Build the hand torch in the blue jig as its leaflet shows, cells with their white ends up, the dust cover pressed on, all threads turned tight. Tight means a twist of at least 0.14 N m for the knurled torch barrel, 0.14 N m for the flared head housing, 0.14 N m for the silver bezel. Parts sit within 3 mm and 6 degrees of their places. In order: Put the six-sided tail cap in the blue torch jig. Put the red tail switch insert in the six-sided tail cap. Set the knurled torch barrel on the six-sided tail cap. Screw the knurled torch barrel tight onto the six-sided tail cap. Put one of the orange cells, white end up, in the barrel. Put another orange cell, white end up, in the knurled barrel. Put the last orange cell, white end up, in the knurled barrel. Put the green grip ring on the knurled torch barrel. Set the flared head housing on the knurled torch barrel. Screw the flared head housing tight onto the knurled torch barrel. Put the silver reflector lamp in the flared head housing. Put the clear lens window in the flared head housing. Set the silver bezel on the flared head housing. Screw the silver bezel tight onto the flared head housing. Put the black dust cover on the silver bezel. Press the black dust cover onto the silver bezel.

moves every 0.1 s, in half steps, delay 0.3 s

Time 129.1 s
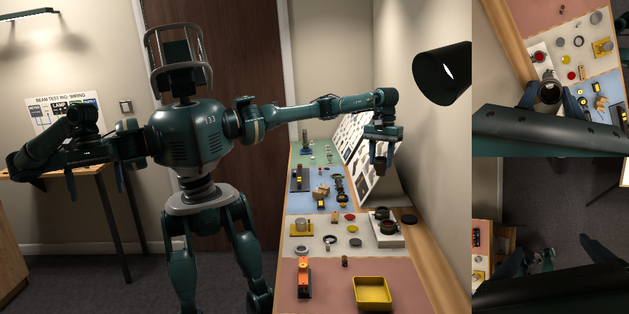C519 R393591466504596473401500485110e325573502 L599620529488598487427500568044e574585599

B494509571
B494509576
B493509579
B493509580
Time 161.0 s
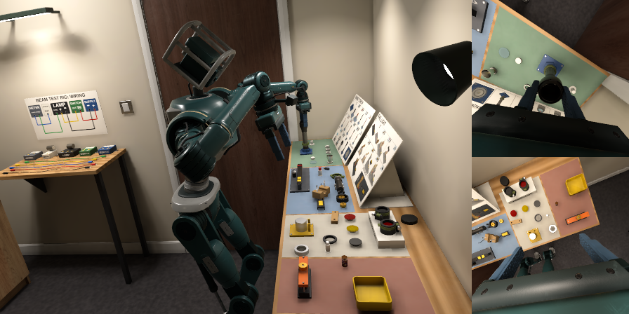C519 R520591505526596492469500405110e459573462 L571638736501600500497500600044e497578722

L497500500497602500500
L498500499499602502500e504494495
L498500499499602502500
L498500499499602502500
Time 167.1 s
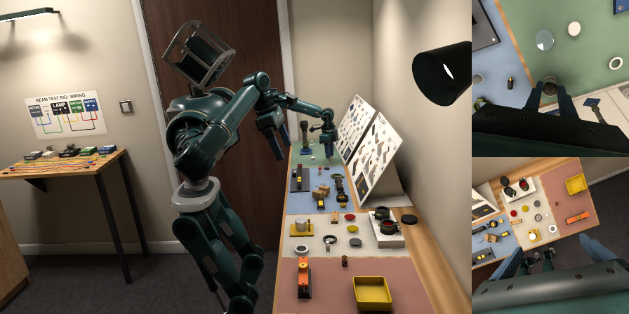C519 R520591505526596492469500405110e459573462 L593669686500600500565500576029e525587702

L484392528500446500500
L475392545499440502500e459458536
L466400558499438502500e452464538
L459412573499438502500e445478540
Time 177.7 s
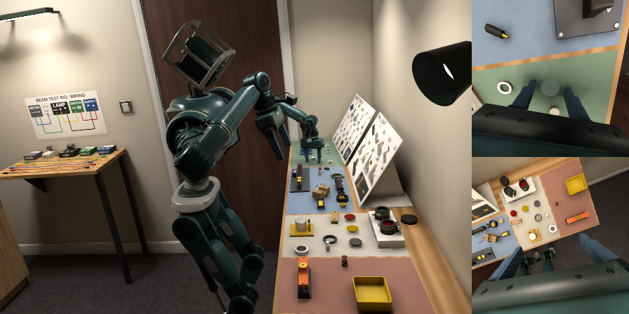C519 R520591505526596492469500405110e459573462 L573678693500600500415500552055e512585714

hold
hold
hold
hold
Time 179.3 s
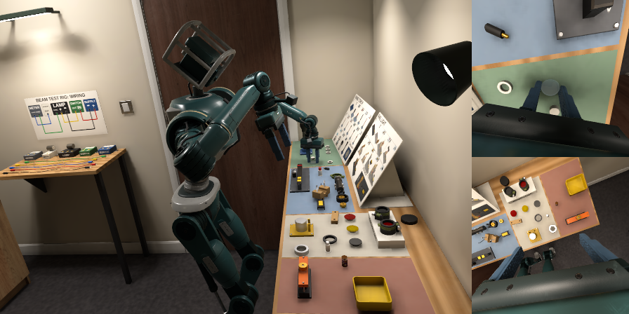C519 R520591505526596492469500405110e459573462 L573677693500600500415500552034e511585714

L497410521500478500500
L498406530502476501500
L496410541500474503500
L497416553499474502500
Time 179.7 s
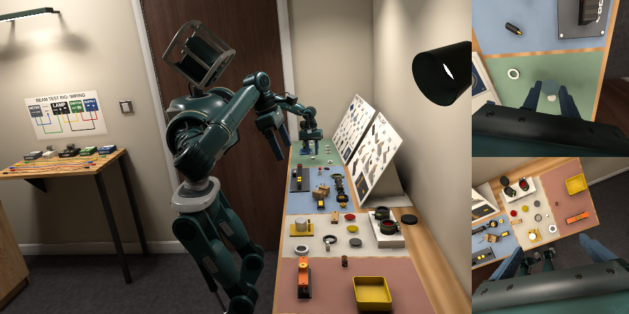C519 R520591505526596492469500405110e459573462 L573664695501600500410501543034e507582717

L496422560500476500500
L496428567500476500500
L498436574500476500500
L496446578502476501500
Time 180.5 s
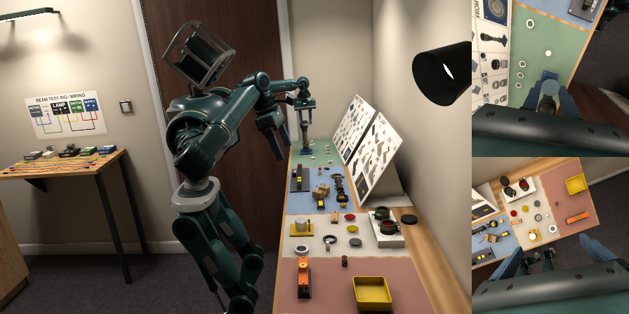C519 R520591505526596492469500405110e459573462 L572631721501600500400501507034e496577723

L500502506
hold
hold
L500500500
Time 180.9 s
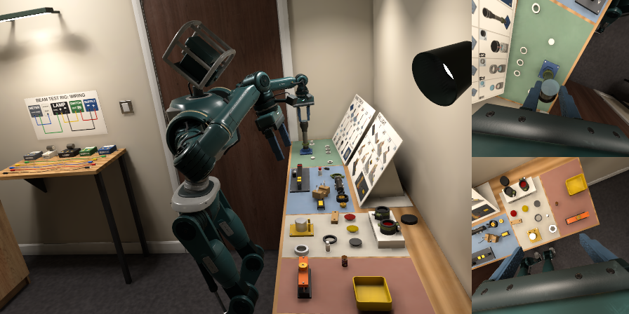C519 R520591505526596492469500405110e459573462 L571630729500600500400500499034e496577723

L500500506
L499500510
L501500511
L501500511
L501500511
L501502511
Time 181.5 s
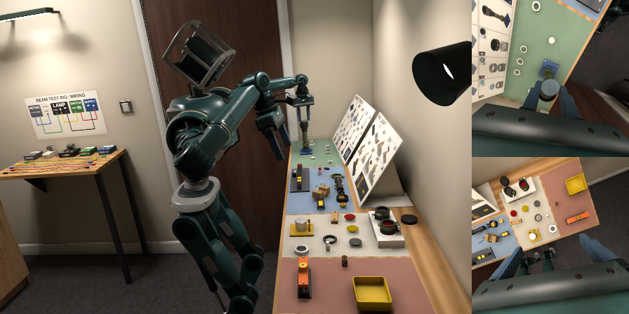C519 R520591505526596492469500405110e459573462 L571630730500600500400500499034e496577723

L501502511
L501502511
L501502511
L499502510
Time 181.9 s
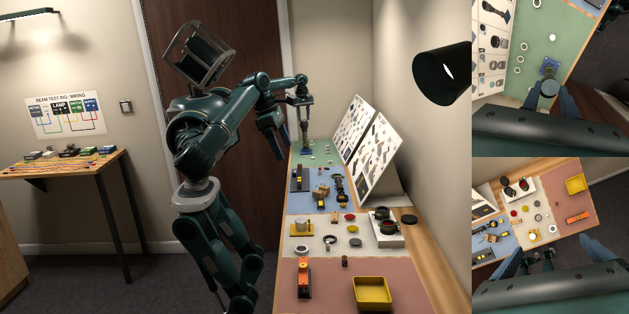C519 R520591505526596492469500405110e459573462 L571630732500600500400500499034e497577722

L499504507
L500506506
L500506503
L500506500
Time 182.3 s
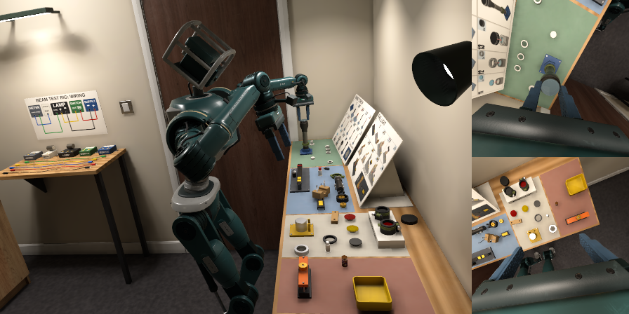C519 R520591505526596492469500405110e459573462 L572630734500600500400500499034e497577722

L500508500
L500508500
L500508500
L500500500
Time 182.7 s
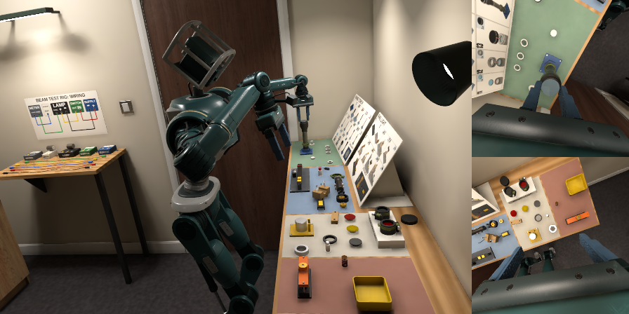C519 R520591505526596492469500405110e459573462 L572632735500600500400500499034e497577722

hold
hold
hold
hold
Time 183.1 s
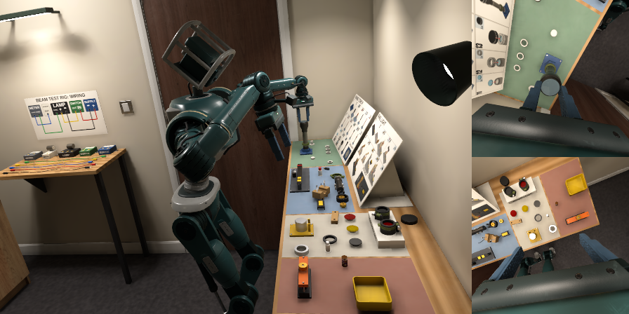C519 R519591505526596492469500405110e459573462 L572632735500600500400500499034e497578722

hold
L500500500500500500512
hold
hold
hold
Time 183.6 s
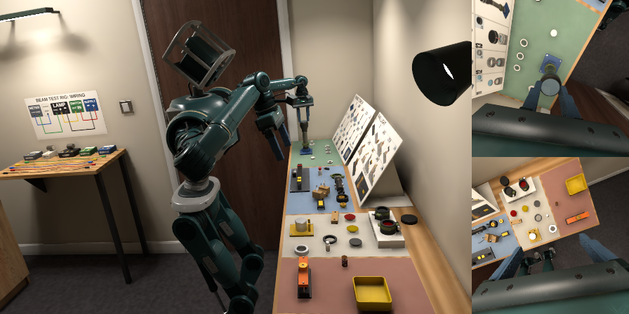C519 R520591505526596492469500405110e459573462 L572632735500600500400500499034e497578722

hold
hold
L499488492500502500519
L498478477500506500500
L495480444500514500500
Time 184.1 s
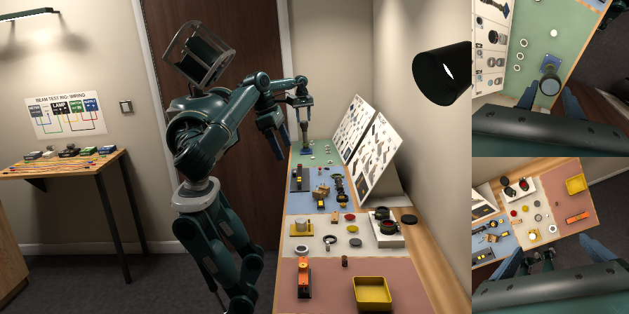C519 R520591505526596492469500405110e459573462 L572632735500600500400500499046e497578722

L494490408500520500500
L492498389500524500500
L492502380500526500500
L491504377499528502500
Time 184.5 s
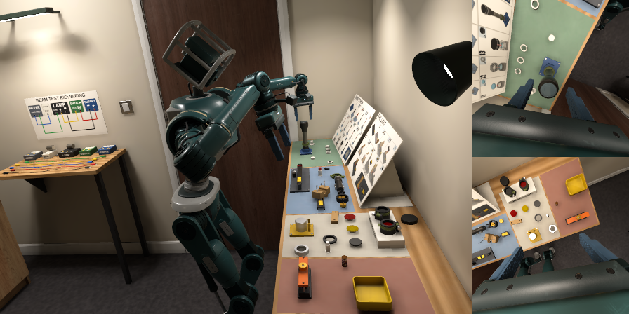C519 R520591505526596492469500405110e459573462 L571629729500600500400500505065e496577723

L491506377499528502500
L491508377499528502500
L491510377498526499500e538490480
L491512377498526499500
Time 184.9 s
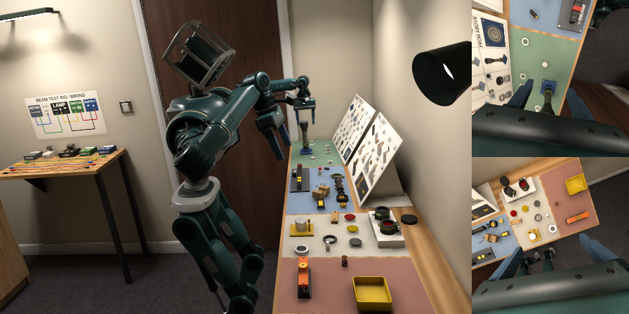C519 R520591505526596492469500405110e459573462 L569629704500600501403500524065e496578723

L491510377499528502500
L491512377499528502500
L493514379500526500500
L492516380498526499500e565494448
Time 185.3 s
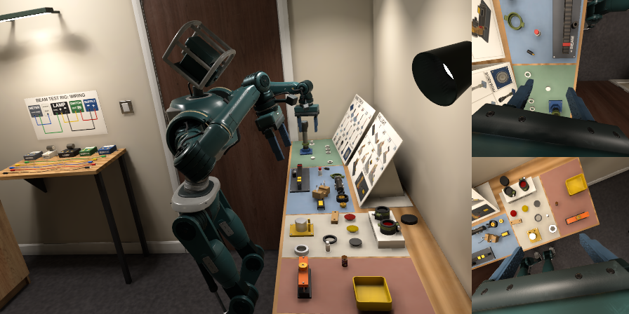C519 R520591505526596492469500405110e459573462 L567631677501600501410500543065e504576719

L492516380497528500500e566492438
Re500502500 L492518380499528502500
L492518380500526500500
L493518379498526499500
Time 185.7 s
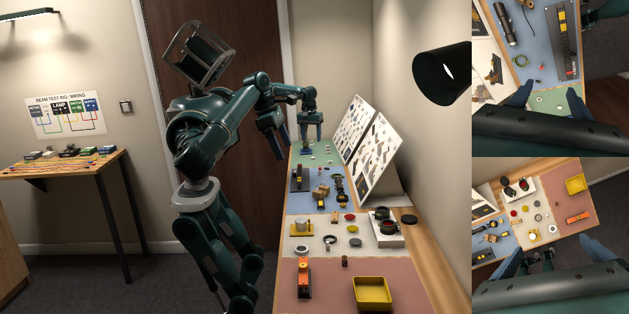C519 R520591505526596492469500405110e459572461 L565634650500600501420500561065e518575709

L492524380498526499500
L493526381500526500500
L492530383499528502500
L493534384497528500500
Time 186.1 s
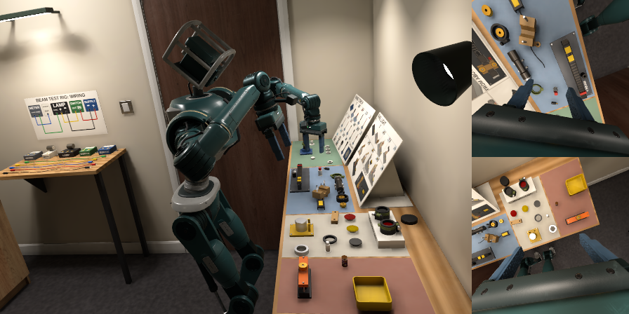C519 R520591505526596492469500405110e459572462 L563638624500600501435500576065e533574692

L493540391498526499500
L495544417498520499500
L496542446498516499500
L499526476
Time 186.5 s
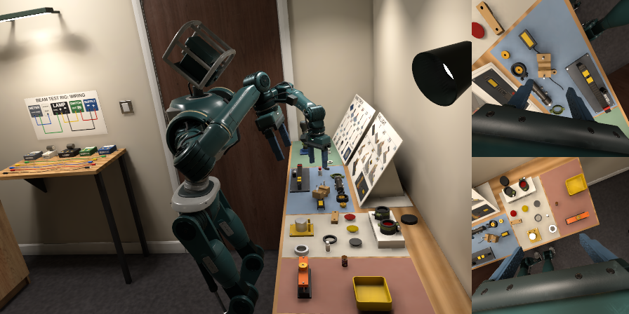C519 R520591505526596492469500405110e459572462 L562645598500600500452500587065e542578669

L501510496500502500500
L502500501
hold
hold
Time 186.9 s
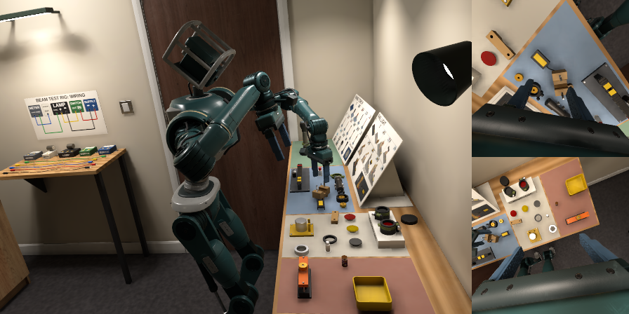C519 R520591505526596492469500405110e459572462 L561653585500600500462500593065e544583657

L500500500
B500499497
B499495487
B497490473
B496485458
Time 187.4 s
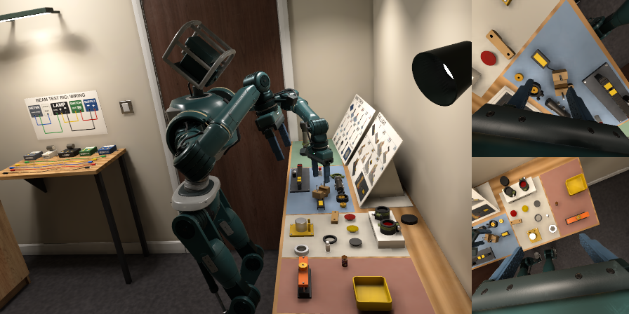C519 R520591505526596492469500405110e459573461 L561653584500600500462500593065e544583657

B495480447
B494477438
B493475431
B492474428
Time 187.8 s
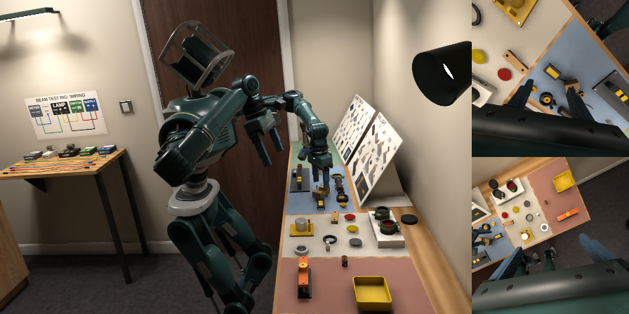C519 R508591494525596489460500408110e447572457 L557653569500600500471500596065e547583645

B492474428
B493475430
B493477435
B494479444
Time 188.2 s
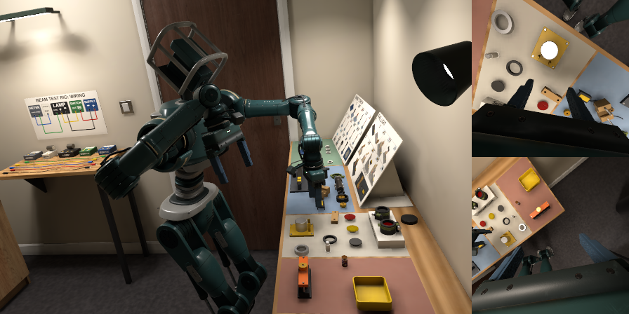C519 R480591472522596484442500419110e413573450 L543653536500600500492500600065e549583614

B496483456
B497489469
B498494482
hold
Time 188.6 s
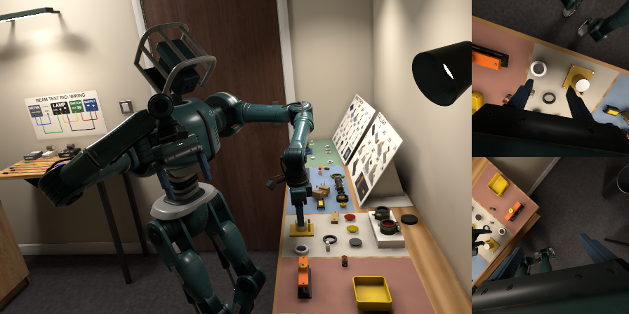C519 R451591459519596480428500431110e380573449 L525653509500600500511500599065e545583583

hold
hold
hold
hold
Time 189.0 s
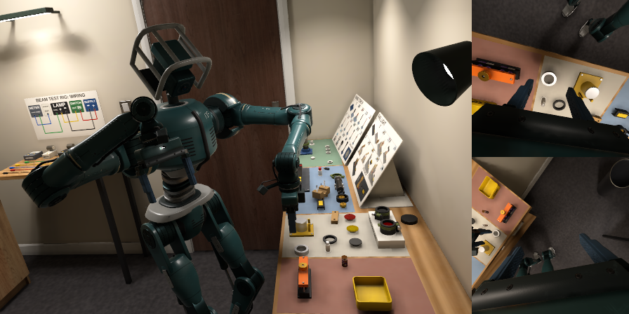C519 R444591457518596479425500434110e369573451 L520653504500600500515500599065e543583574

L501510496500484500500
L505522491500466500500
L505538488500446500500
L504550485500428500500
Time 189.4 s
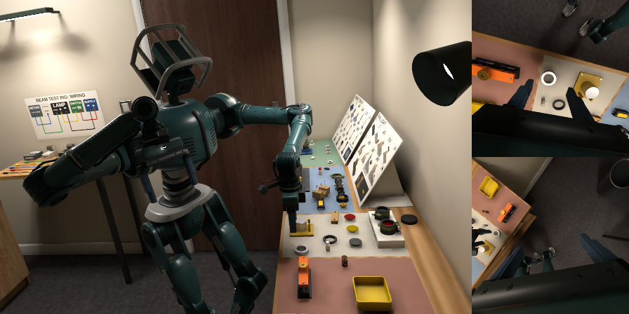C519 R444591457518596479425500434110e370573451 L520653504500600500514500599065e543583574

L505558488500420500500
L502558491498422499500
L502546494498436499500
L500532497500452500500
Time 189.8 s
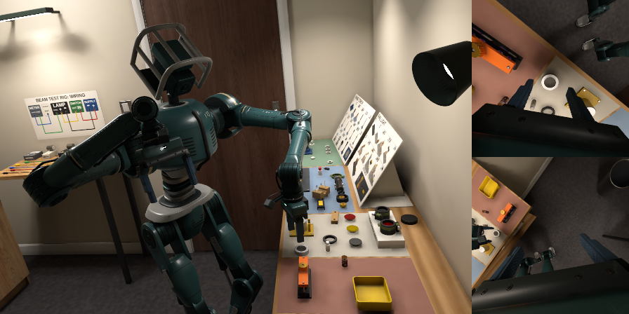C519 R444591457518596479425500434110e370573451 L521662501500600500469499595065e541588572

L500518500500474500500
hold
hold
hold
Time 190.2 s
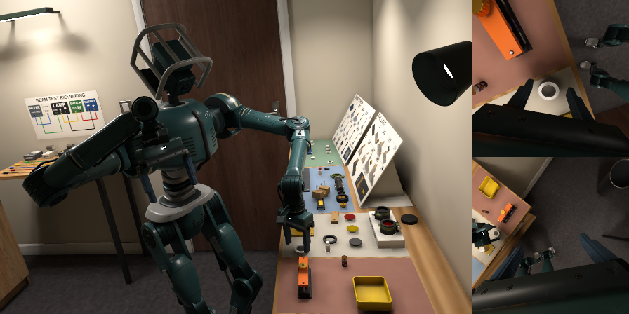C519 R444591457518596479425500434110e370572451 L521671500500600500432500573065e539594570

hold
hold
L502500501
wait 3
L502500501
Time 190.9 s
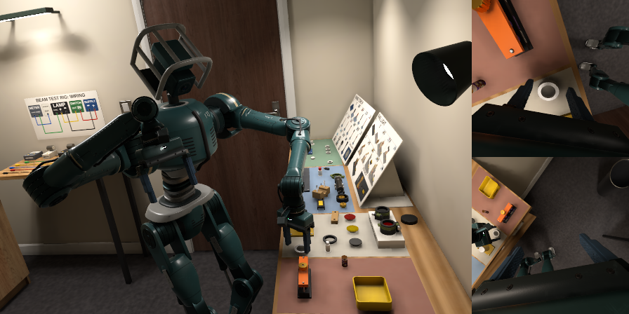C519 R444591457518596479425500434110e370573451 L522672500500600500431500573065e539595570

L505502504
L508506506
L508508506
L506508505
L506508505
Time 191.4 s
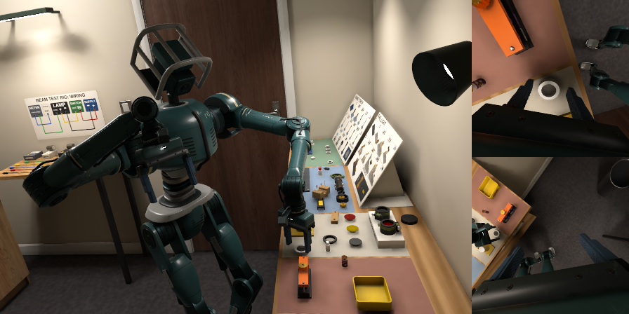C519 R444591457518596479425500434110e370573451 L522672501500600500431500573065e540595571

L508508506
L506508505
L505508504
L503510503
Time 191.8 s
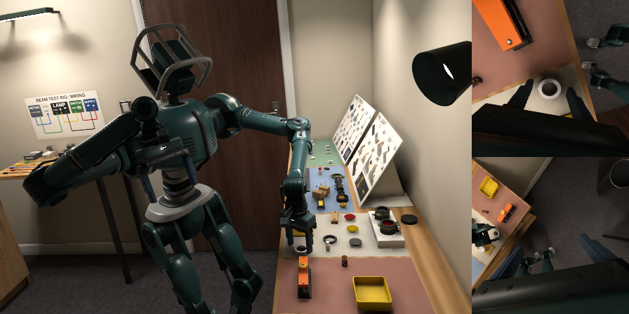C519 R444591457518596479425500434110e370573451 L524674502500600500431500573065e540595572

L502512501
L502510501
L500508500
L500506500
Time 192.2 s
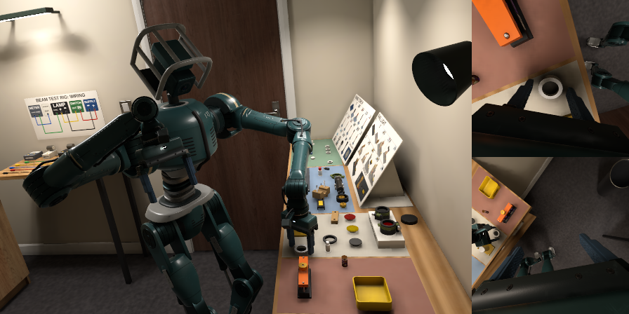C519 R444591457518596479425500434110e370573451 L525676503500600500431500573065e540596573

L498506499
L500506500
L500508500
L500500500
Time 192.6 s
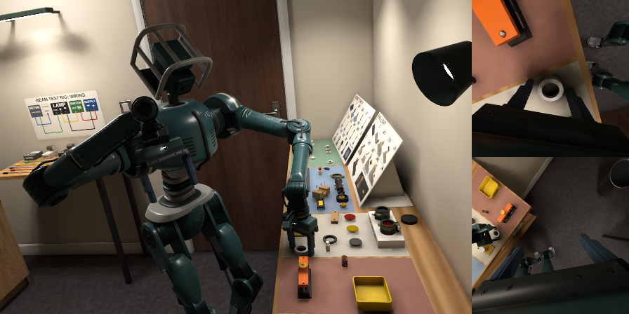C519 R444591457518596479425500434110e370573451 L525678503500600500431500573065e540597573

hold
hold
hold
hold
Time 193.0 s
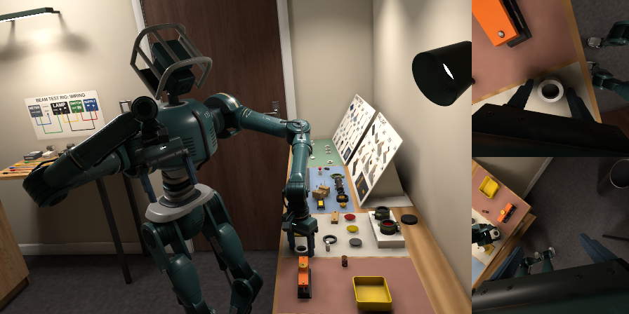C519 R444591457518596479425500434110e370572451 L525678503500600500431500573065e540598572

hold
L502496501
L502494501500500500475
hold
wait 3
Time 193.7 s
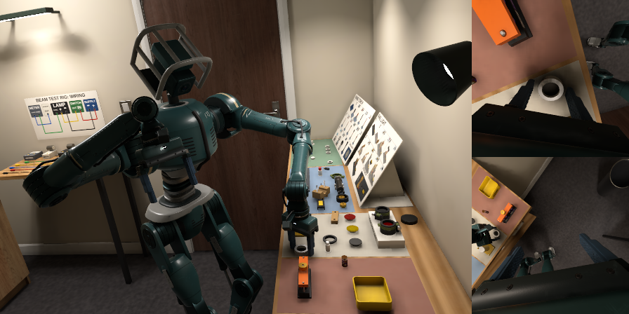C519 R444591457518596479425500434110e370573451 L525677503500600500431500573057e540597573

hold
L500500500500500500493
L500500500500500500504
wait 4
L502468507500492500500
L508436515500484500500
L521422534500478500500
L531422556503474500500
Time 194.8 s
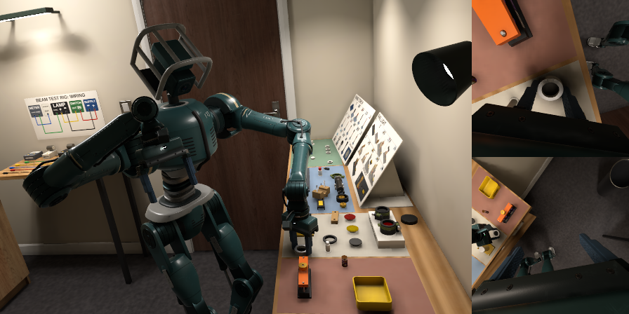C519 R444591457518596479425500434110e370573451 L525677503500600500431500573046e540597573

L540428571502472501500
L545438577502472501500
L548446583500470500500
L550452587500470500500
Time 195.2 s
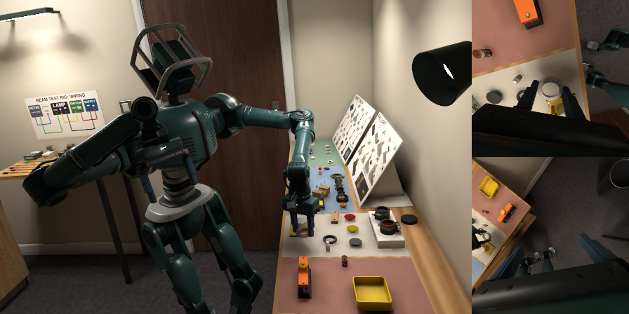C519 R444591457518596479425500434110e370573451 L529662510500600500421500561046e546589582

L551458588502472501500
L553460589503472500500e503476592
L551464591503472500500e495478593
L551468591500472500500e488486592
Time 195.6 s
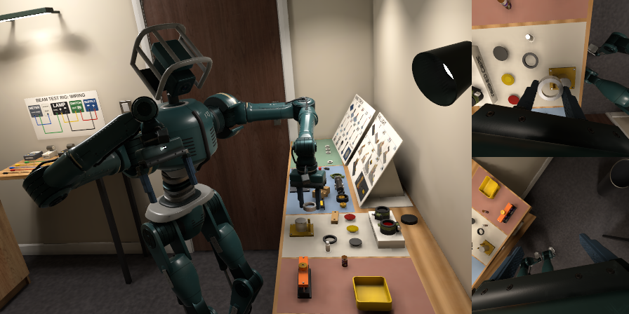C519 R444591457518596480425500434110e370573451 L540649528500600499409501542046e551582602

L553470592500470500500e482488589
L553472592500470500500
L553472592502472501500
L553474592502472501500
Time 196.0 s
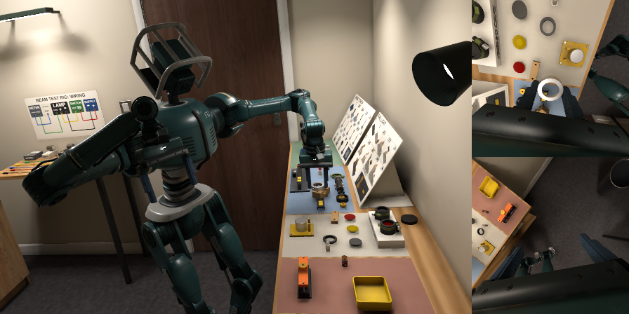C519 R444591457518596480425500434110e369572451 L551641548500600500402500522046e550578623

L556476592501472498500
L554478593501472498500
L554478593501470498500
L554480593500470500500
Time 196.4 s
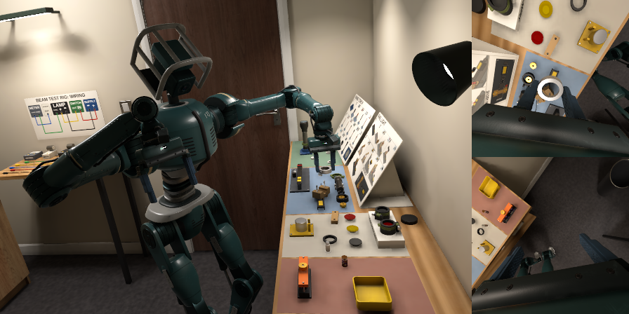C519 R444591457518596479425500434110e370573451 L563635568499600500400499500046e544577641

L554480593500472500500
L554482593503472500500
L554484593503472500500
L556484595500472500500
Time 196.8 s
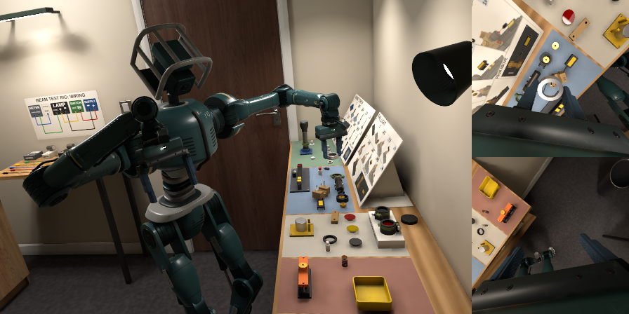C519 R444591457518596479425500434110e370573451 L575630589500600500403500477046e537578654

L556486595500470500500
L553486595501470498500
L554488593501472498500
L556490595501472498500
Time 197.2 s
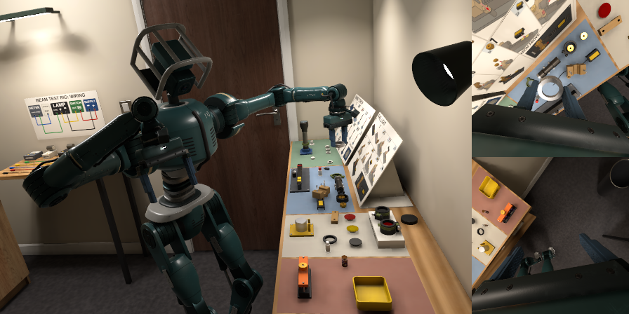C519 R444591457518596479425500434110e370573451 L587627609499600500410499457046e532579660

L556492595501472498500
L554494591501472498500
L544500574501476498500
L531506553501484498500
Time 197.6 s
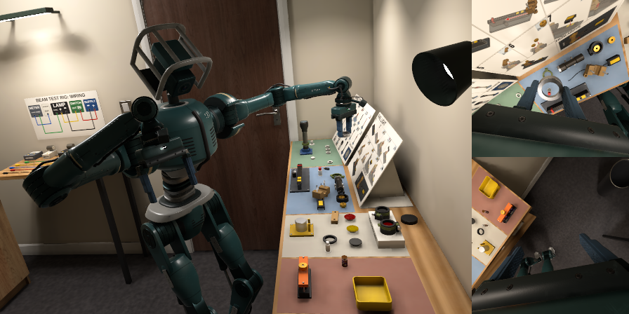C519 R444591457518596479425500434110e370573451 L599624630500600500421499438046e531579661

Re499500502 L518504526503492500500e510492488
hold
L501498498
hold
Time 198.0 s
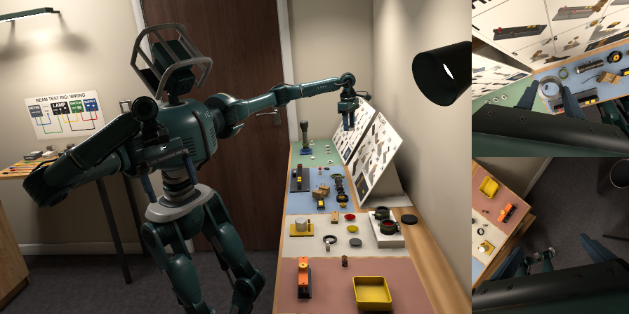C519 R444591457518596479425500434110e370573451 L608624647500600499433499426046e534578657

B500500501
B499504508
B496511521
B493519537
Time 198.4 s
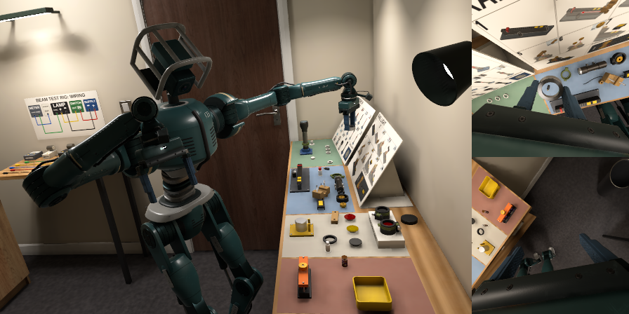C519 R444591457518596479425500434110e370572451 L609624648500600501434500425046e535577657

B490525549
B488529557
L500500500498500499500 B487531560
B488530560
